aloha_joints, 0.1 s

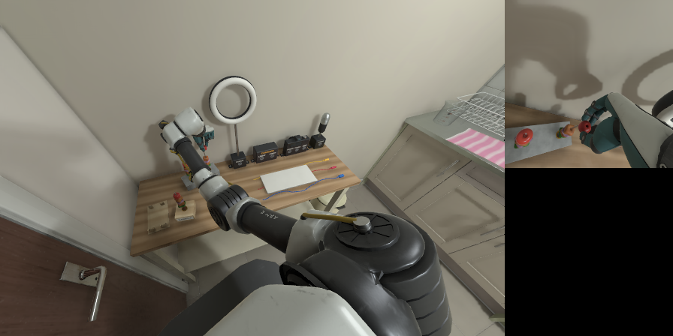R joints 49 -9 62 -29 -81 37, 661 -213 201, 1 0 -100, 82 -58 0, 17, tips 14 30 124, 25 62 126, 6 62 125, -10 43 56, -22 42 51. Torso joints 455. Base. Head -36 47. Camera 57 -49 697, 55 -40 -74, -59 -81 0
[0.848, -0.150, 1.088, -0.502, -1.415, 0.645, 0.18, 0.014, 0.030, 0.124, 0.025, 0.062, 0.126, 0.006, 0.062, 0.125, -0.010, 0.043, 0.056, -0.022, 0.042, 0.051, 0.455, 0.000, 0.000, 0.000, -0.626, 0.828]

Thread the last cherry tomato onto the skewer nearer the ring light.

[0.874, -0.150, 1.020, -0.507, -1.380, 0.676, 0.02, 0.017, 0.045, 0.120, 0.023, 0.053, 0.123, 0.006, 0.058, 0.123, -0.010, 0.043, 0.056, -0.021, 0.041, 0.051, 0.455, 0.000, 0.000, 0.000, -0.625, 0.828]
